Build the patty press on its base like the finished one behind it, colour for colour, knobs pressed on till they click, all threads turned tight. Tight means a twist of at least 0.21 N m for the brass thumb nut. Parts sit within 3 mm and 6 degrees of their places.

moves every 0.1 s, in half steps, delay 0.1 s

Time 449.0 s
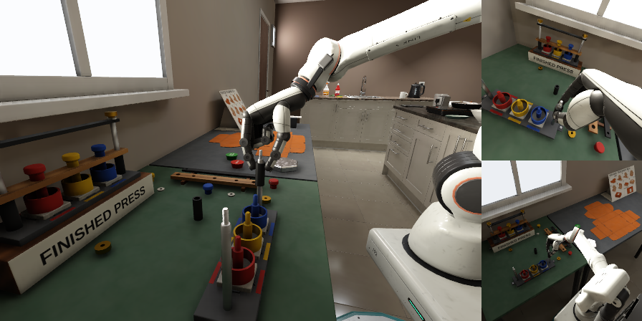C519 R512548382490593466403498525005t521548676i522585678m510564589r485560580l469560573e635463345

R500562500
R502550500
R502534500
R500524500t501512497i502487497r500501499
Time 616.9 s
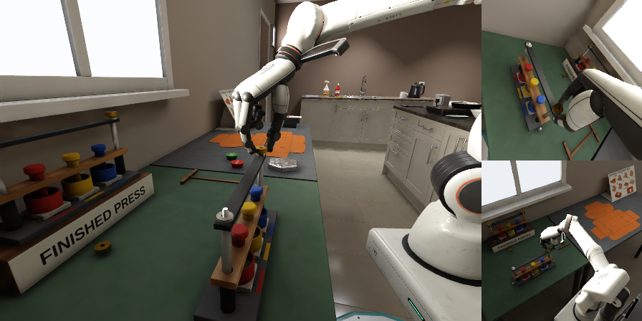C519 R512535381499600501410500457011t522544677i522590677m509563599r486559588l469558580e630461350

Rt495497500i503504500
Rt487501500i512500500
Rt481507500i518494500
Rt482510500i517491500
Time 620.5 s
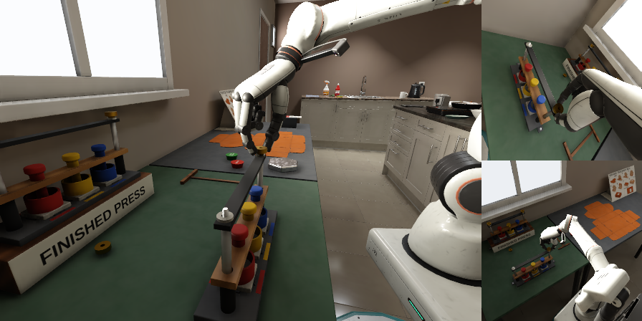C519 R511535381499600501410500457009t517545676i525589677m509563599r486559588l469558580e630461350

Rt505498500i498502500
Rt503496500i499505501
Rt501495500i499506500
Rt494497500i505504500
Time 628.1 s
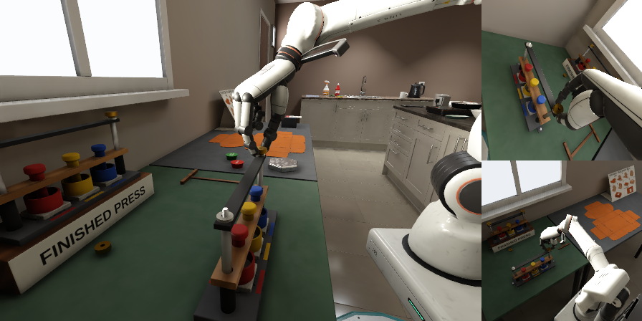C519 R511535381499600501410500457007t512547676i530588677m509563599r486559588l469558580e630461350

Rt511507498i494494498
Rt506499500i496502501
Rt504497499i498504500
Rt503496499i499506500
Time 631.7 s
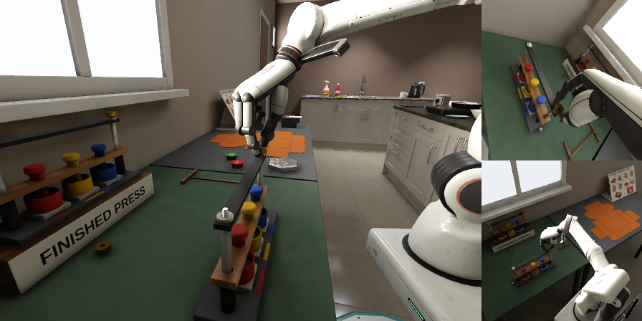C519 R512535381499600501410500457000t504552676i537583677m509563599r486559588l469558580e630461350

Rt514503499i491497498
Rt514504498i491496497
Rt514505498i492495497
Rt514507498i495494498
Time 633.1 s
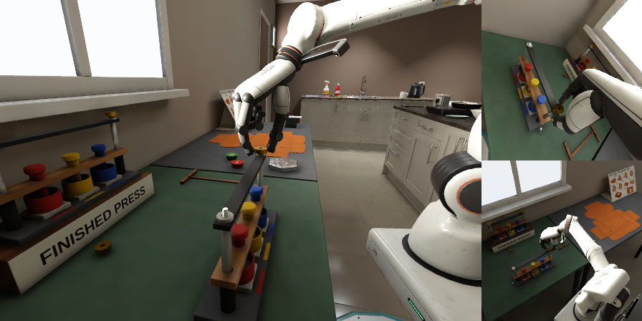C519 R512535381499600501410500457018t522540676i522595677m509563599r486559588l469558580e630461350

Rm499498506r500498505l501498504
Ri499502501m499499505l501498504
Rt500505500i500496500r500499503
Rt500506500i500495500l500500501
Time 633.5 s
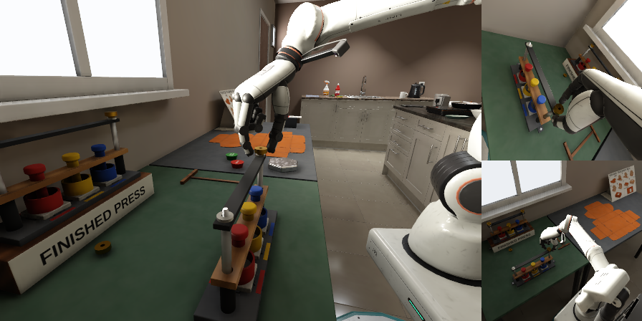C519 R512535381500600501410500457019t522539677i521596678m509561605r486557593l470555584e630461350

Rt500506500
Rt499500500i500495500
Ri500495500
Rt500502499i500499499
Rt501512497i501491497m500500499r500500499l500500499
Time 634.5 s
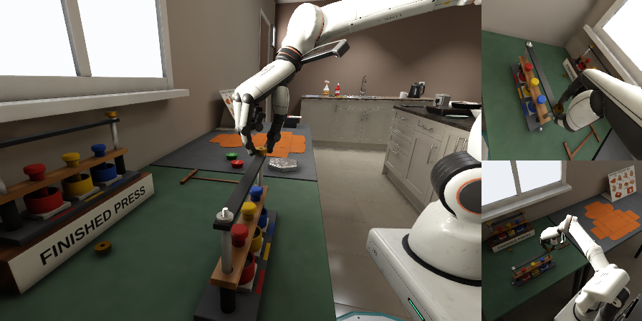C519 R512535381499600501410500457009t521545676i522589678m509562600r486557589l471556580e630461350

Rm500500496r500501496l500500497
Ri501487497m500500496r499501496l500501497
hold
R500500500500508500500m500500496r499501496l500501497
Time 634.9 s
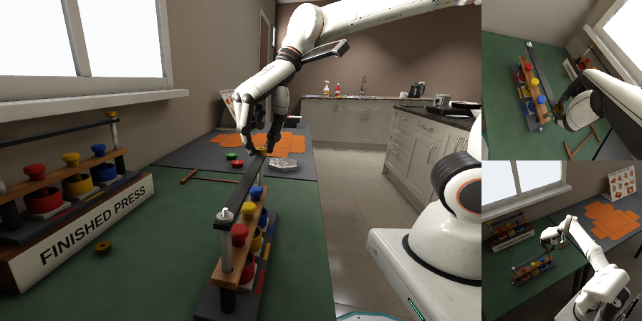C519 R512535381500600501410500457010t521545676i522589678m509562595r486558584l470557576e630461350

R500500502500516500500t502516496i502486496m500500496l500501497
R500500502500520500500i502486496m500501496r500501497
R500500500502520500500t503515496i502487496r500502498l500501499
R502500500502520500500t504518495i502485495m500502498
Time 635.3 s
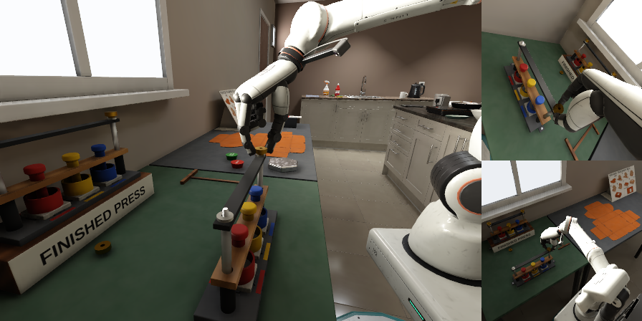C519 R512535381500600500406500466010t520544676i522589678m509562591r486558581l469559573e632462349

R502500502500520502500t505516496i502487496r499502499
R500500502500522502500r499502499
R500500500500520500500t505519494i502484495
R502500500502520500500t506523493i503481494
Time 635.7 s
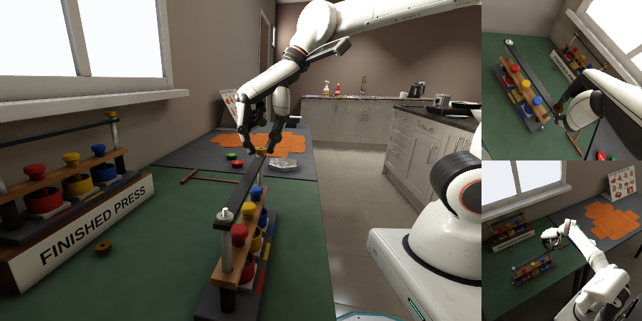C519 R512535381499600501401499483010t519545676i522588677m509564589r485561579l469559572e636463348

R500500500502522500500t507526492i503478493
R500500500500522500500t508528491i504475491
R500500500500520500500t509531489i504473490
R500500500500520500500
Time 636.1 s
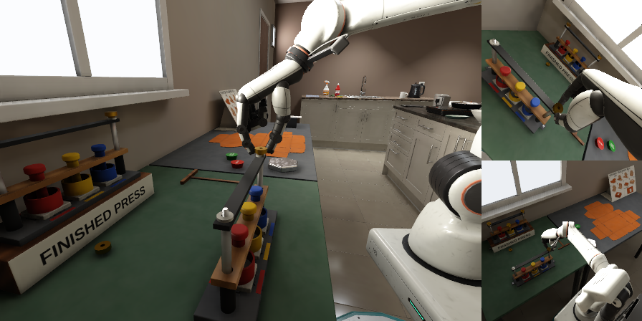C519 R512535382500600501400500499009t518546676i522588677m509564589r485561579l469559572e640464348

R500500500502520500500t510531489
R502500500502516500500t511531489
R500500500500512500500
R500500500500510500500
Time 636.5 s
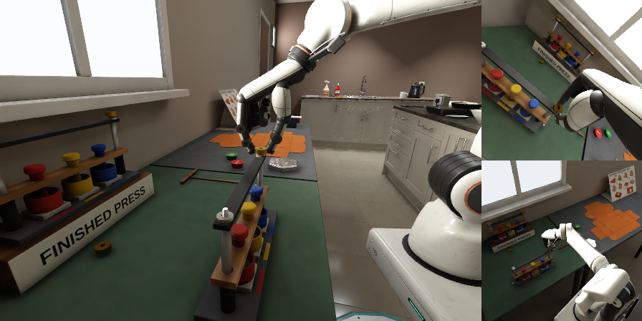C519 R512535382499600501401499511008t517546676i523588677m509564589r485561579l469559572e643464348

R500500500500508500500t513530489
R500500500500508500500
R500500500500508500500
R500500500500508500500
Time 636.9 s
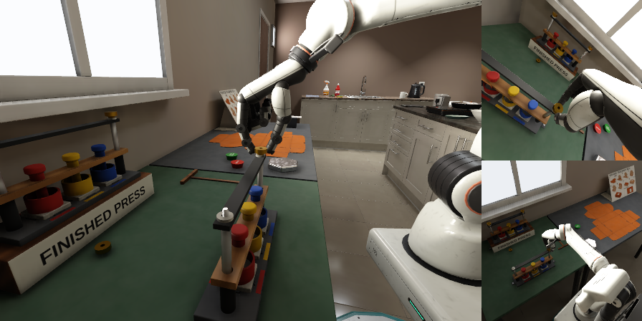C519 R512535382499600501401499517009t517546676i523588677m509564589r485561579l469559572e644465348

R500500500500508500500t514531489
R500500500502508498500
R500500500502508498500
R500500500500508500500
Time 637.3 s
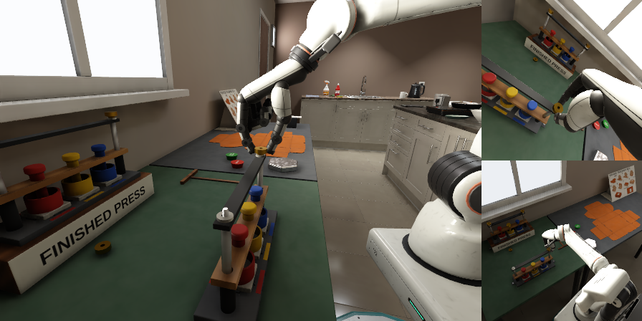C519 R512535382500600501402499521009t518546676i523588677m509564589r485561579l469559572e644465349

R500500500500508500500
R500500500500508500500
R500500500500508500500t515531489i504474490
R500500500500508500500
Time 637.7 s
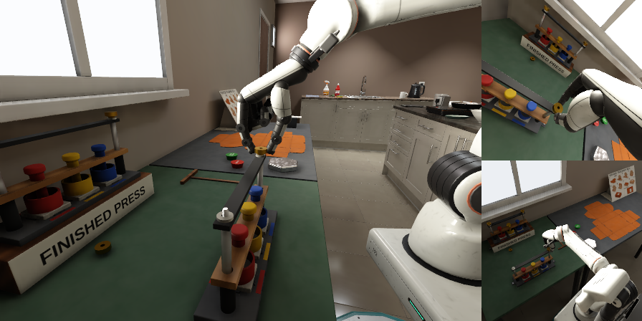C519 R512535382500600501403499526009t518546676i523588677m509564589r485561579l469559572e645465349

R500500500500508500500
R500500498500508500500
R500500498500508500500
R500500500500510498500
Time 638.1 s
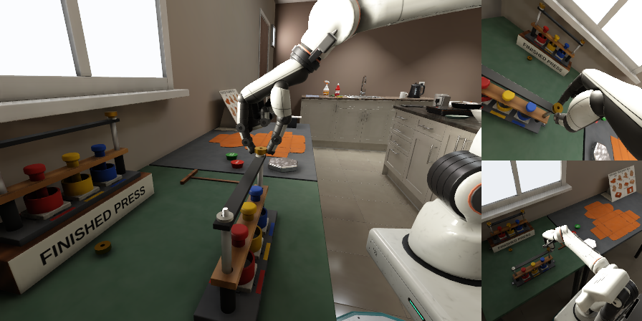C519 R512535382499600501405499531009t518546676i523588677m509564589r485561579l469559572e645465350

R500500500500510498500t516531489
R500500500500508500500
R500500500500508500500
R500500498500508500500
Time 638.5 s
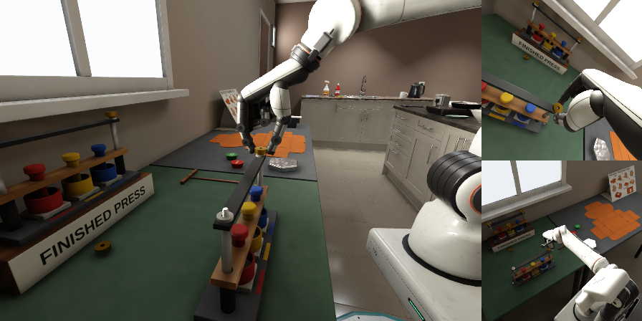C519 R512535382500600501407499536009t519546676i523588677m509564589r485561579l469559572e645465350

R500500500500510500500
R500500500500514500500
R500500500500518498500t517532489
R500500500500496500500
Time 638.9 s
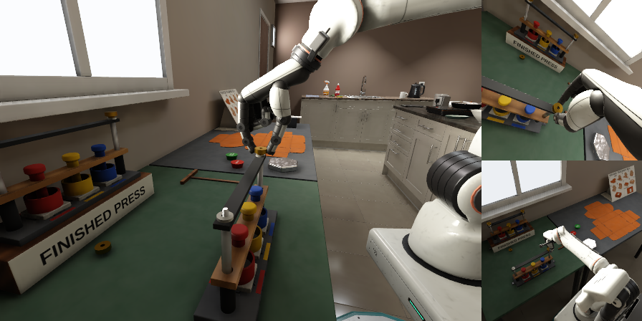C519 R512535382499600501409499542009t519546676i524588677m509564589r485561579l469559572e646465351

hold
Rt512532488i503475491
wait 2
Rt507521493i502483494
Rt502505499i500496499
Rt500499500i500501500
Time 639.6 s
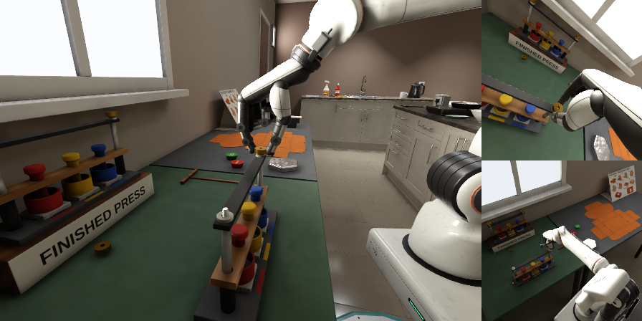C519 R512535382499600501408499539009t525545677i523588677m509564589r485561579l469559572e646465351

Rt500499500i500501500
R500500502t501498500i500502500
Rt501498500i500502500
Rt500492500i499507500m500499504r500499502l500499502
Rt499492499i499507500m500499508r501495505l500499505
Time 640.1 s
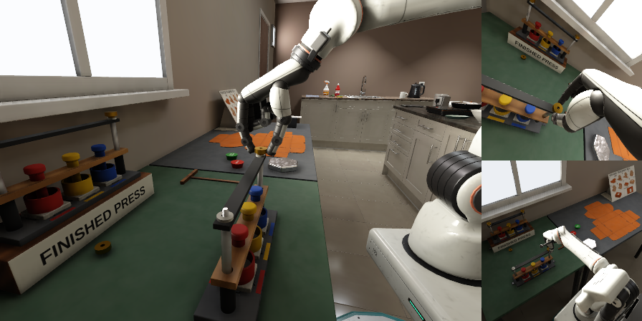C519 R512535382499600501408499540014t524542677i523591678m509564589r485561579l469559572e646465351

Rt498494499i499505500m500499508r500497508l501498504
Rt498499500m500500509r500499505l502498508
Ri499500500m500501505r500500504l501499505
Rm500500503r500500503
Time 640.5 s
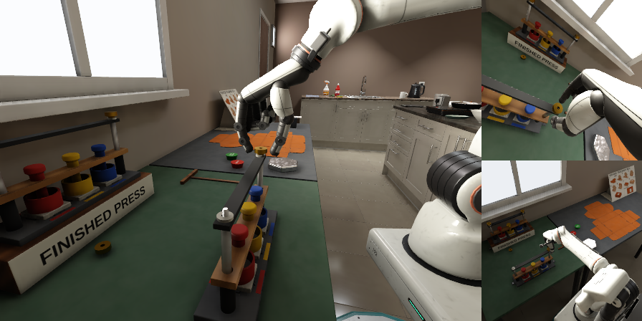C519 R512535382499600501408499540024t523534676i522598678m509563598r486557586l469557578e646465351

Rm500500503r500500503l500500503
Rr500500503
Rm500500503r500500503
R500498500m499500502r500500503l501499501
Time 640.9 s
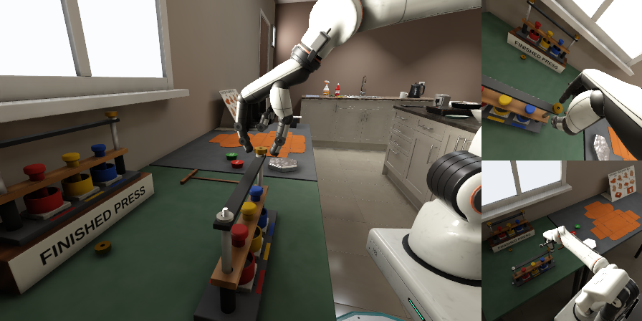C519 R512535382499600501408499540024t522535677i522598678m509563602r486557590l469556583e646465351

R500492500t499500500m499499502r500500503l501499501
R498484500m500499502
R492472496500504500500
R477468489498508500500m500500501
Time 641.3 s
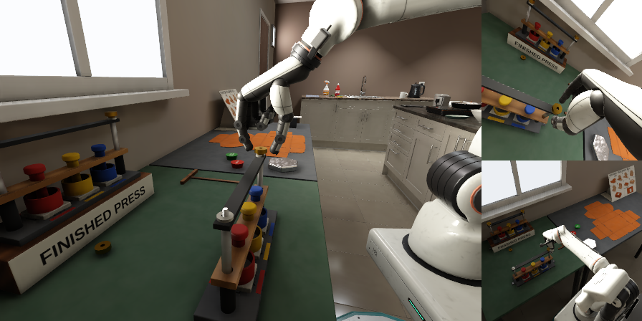C519 R512533382499600501408499540023t521535677i522598678m509562605r486557594l470555585e646465351

R455474479498512500500
R432486472498516500500
R410494465498520502500
R395498462496522504500
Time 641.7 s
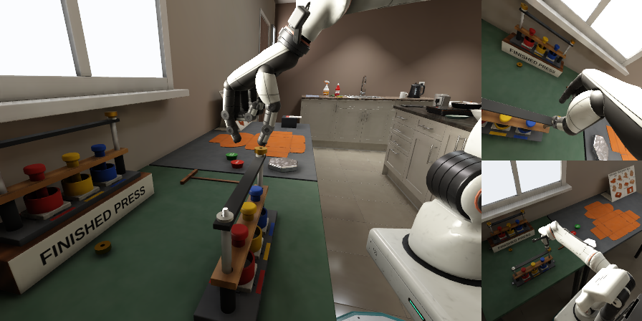C519 R502528377499600500412500548023t521535677i522598678m509562605r486557594l470555585e637462355

R391500461496524504500
R389500461498524504500
R391500459498524504500
R393504460498524506500
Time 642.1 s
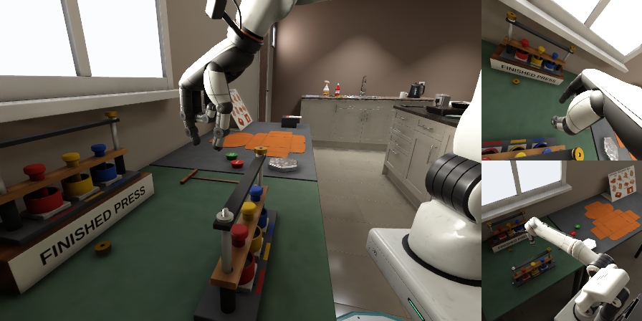C519 R478528369497600498423499563023t521535677i522598678m509562605r486557594l470555585e612460357

R399514462498524506500
R408530466496524506500
R420552471496526506500
R430570476496528506500
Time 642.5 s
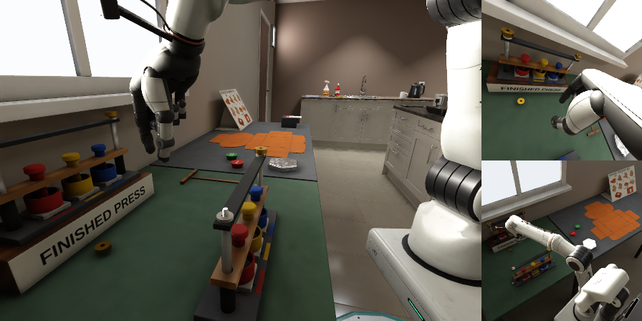C519 R456531360494600497436499577023t521535677i522598678m509562605r486557594l470555585e587466353

R439586478498530506500
R443592481498530506500
R445594479496530506500
R447590481496528506500
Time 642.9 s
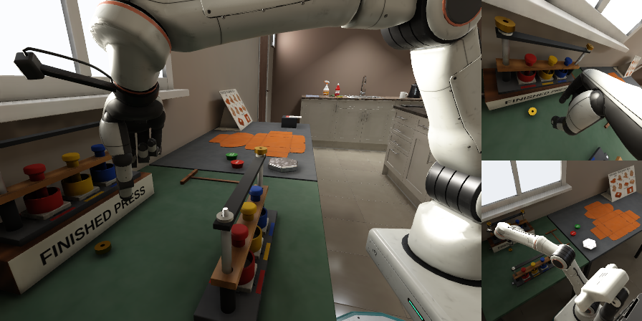C519 R440550355490599497455499590023t521535677i522598678m509562605r486557594l470555585e568476348

R457576485498522504500
R469560488498518504500
R482536493498510504500
R494520498500504502500
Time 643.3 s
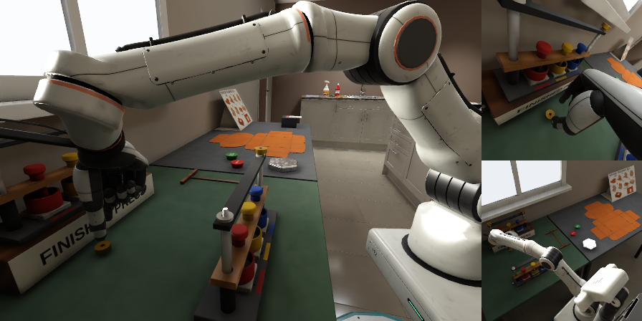C519 R430567351487599497473500596023t521535677i522598678m509562605r486557594l470555585e553489343

R500510502
R502508502
R502504502
hold
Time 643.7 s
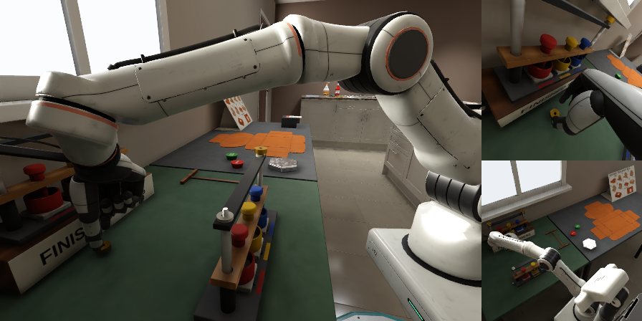C519 R429571351486599497475499597023t521535677i522598678m509562605r486557594l470555585e551491342

hold
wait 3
R502496504
hold
hold
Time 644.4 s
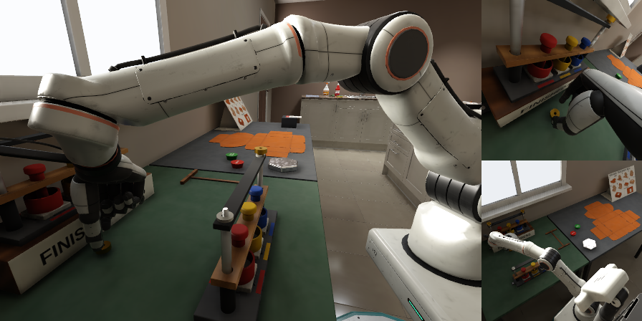C519 R429571351486599497475499597023t521535677i522598678m509562605r486557594l470555585e551491343

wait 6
R504502500
R504506498498498500500
R504512496
R504516496
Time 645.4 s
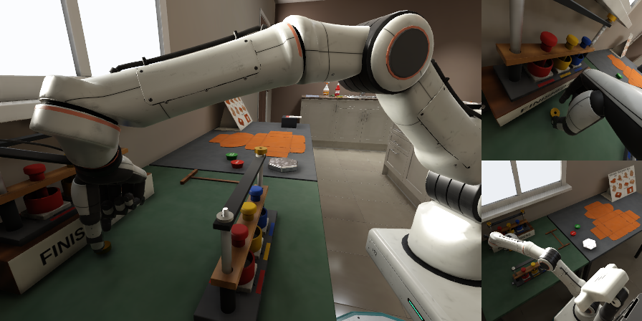C519 R429572350486599496474500596023t521535677i522598678m509562605r486557594l470555585e552491343

R504520496
R504518500
R502512502
R502506502
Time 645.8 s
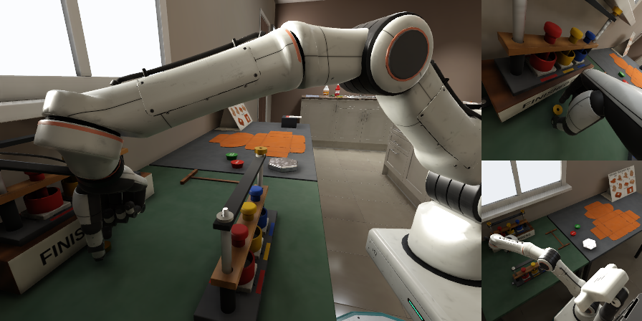C519 R430576349486599496474500596023t521535677i522598678m509562605r486557594l470555585e551492342

hold
hold
hold
Rt500506500i500496500
hold
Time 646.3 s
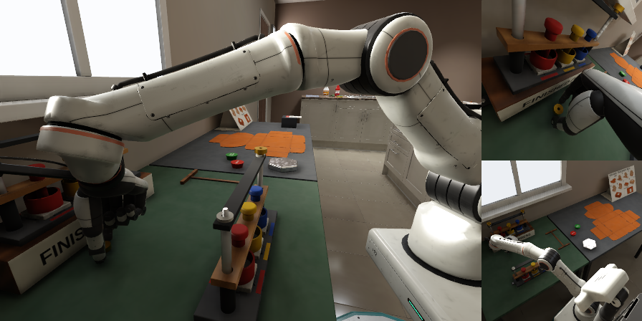C519 R430577350486599496474500596023t521535677i522598678m509562605r486557594l470555585e551492342

hold
Rt500505500i500496500
Rt500504500i500496500
Rt500504500i500496500
